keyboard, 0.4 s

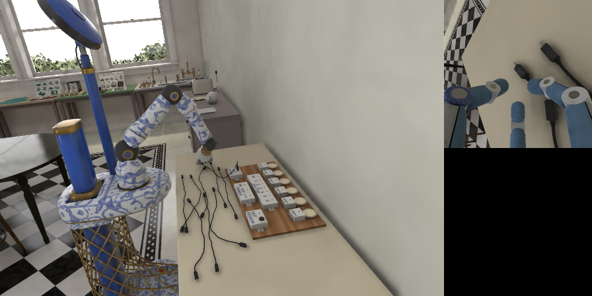R -184 703 1560, -28 67 69, 25 74 -62, 27, tips 0 -22 147, 18 11 147, -19 11 147. Base. Camera 750, -3 38 93, 100 9 0

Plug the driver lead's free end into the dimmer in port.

> a6 f19 w31 e2
